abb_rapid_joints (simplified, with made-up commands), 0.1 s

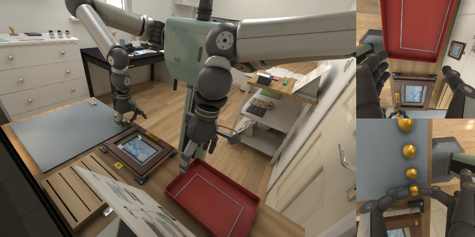R joints 110 27 -126 127 -59 5 3, 369 -135 16, -11 -1 -99, -99 -1 11, 12, tips 0 -18 128, 23 86 142, 0 12 130, -23 84 142. L joints 126 53 -122 124 -76 16 -22, 443 273 143, 1 0 -100, 100 1 1, 105, tips 0 62 145, 23 -60 147, 0 -61 146, -23 -60 147. Torso joints 688. Base. Camera 763 404 498, -69 -46 -56, -60 79 11
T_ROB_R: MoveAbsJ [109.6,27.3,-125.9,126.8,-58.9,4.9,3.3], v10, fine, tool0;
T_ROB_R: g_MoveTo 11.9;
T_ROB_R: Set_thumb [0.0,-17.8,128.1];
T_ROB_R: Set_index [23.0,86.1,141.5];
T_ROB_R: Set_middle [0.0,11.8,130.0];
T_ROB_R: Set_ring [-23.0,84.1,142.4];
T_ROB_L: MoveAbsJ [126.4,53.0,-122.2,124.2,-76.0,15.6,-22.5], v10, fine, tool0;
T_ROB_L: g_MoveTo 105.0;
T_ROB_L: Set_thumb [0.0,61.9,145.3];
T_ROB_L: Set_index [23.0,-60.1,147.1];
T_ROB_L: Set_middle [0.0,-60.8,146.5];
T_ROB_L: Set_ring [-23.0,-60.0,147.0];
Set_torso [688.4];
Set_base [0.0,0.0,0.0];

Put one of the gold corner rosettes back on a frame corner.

T_ROB_R: MoveAbsJ [113.2,28.2,-123.3,128.2,-60.9,9.3,4.5], v200, fine, tool0;
T_ROB_R: g_MoveTo 0.0;
T_ROB_R: Set_thumb [0.0,-5.1,120.7];
T_ROB_R: Set_index [23.0,83.1,142.5];
T_ROB_R: Set_middle [0.0,-7.9,117.7];
T_ROB_R: Set_ring [-23.0,80.1,144.4];
T_ROB_L: MoveAbsJ [126.4,53.1,-122.2,124.2,-76.0,15.6,-22.5], v10, fine, tool0;
T_ROB_L: g_MoveTo 105.1;
T_ROB_L: Set_thumb [0.0,62.3,145.2];
T_ROB_L: Set_index [23.0,-60.4,147.0];
T_ROB_L: Set_middle [0.0,-60.7,147.2];
T_ROB_L: Set_ring [-23.0,-60.4,146.9];
Set_base [0.1,-0.1,0.0];
